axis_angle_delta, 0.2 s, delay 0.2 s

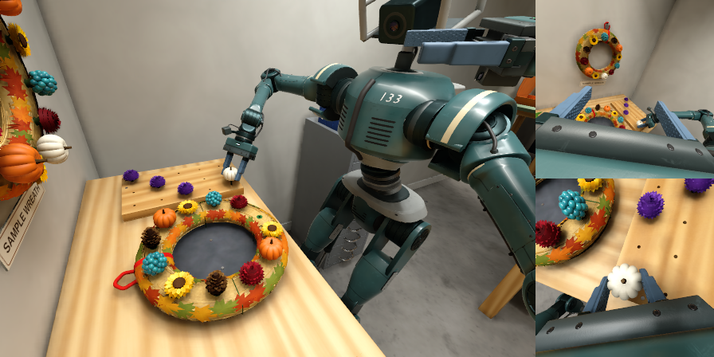R 405 -260 42, 49 27 -83, 49 -87 0, 51. L 309 218 470, 71 -70 -7, -70 -71 12, 110. Base. Camera 649 443 473, -42 -75 -51, -89 46 5

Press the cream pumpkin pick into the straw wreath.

right position: -0.1 4.5 5.7; rotation: -0.76 0.01 0.65 0.1; gripper: 4.1
left position: 0.0 0.0 0.0
base: 0.0 0.0 0.0
